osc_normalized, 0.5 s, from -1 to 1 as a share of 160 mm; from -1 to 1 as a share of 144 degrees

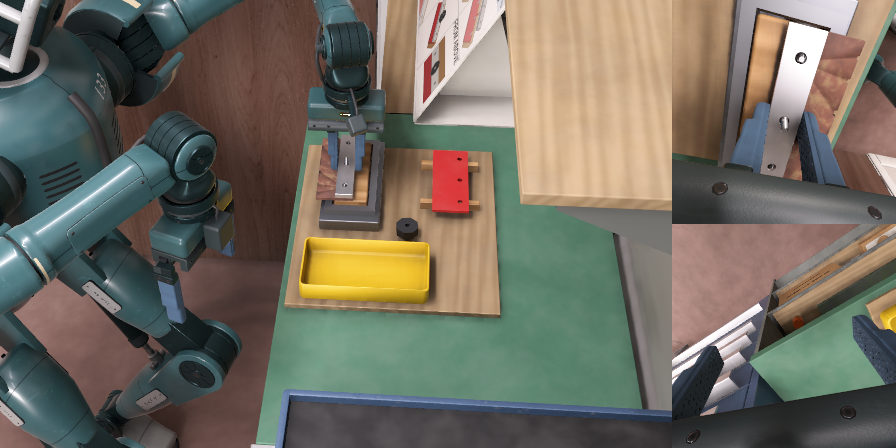R 392 -141 162, 0 0 -100, 0 100 0, 110. L 418 234 66, -1 -1 -100, -94 -35 1, 26. Base. Camera 895 -820 1049, -31 65 -69, 91 41 -2

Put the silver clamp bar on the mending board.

[0.000, 0.000, 0.000, 0.000, 0.000, 0.000, -1.00, 0.009, 0.004, 0.163, 0.000, 0.000, 0.000, 1.00, 0.000, 0.000, 0.000]
